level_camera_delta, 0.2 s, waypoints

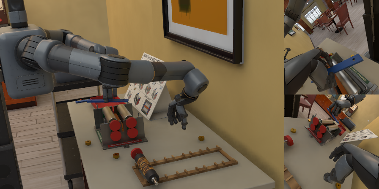R 106 560 1323, 1 100 0, -52 0 85, 51, tips 17 13 124, 26 79 125, 6 81 125, -16 80 121. L -189 507 1513, -1 100 0, -6 0 100, 7, tips 17 -29 107, 25 -61 109, 6 -45 64, -13 -42 57. Base. Camera 666, -2 31 95, 100 8 0

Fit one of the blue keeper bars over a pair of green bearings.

R500500500t500500500i500500500m500501500r500501500 L535496447499478499493t502493497i500507496m500500500r500500500 B500500500
